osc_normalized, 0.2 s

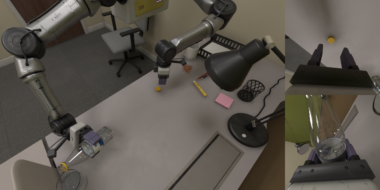R 458 -600 127, 94 33 0, 16 -47 -87, 59. L 359 -150 105, 0 0 -100, 74 -67 0, 52. Camera 689 -540 633, -47 36 -80, 64 77 -3

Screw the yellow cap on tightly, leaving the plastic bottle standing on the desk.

[-0.001, 0.003, 0.001, -0.455, -0.162, -0.001, -0.16, -0.035, -0.042, -0.155, 0.003, 0.003, 0.146, -0.11]
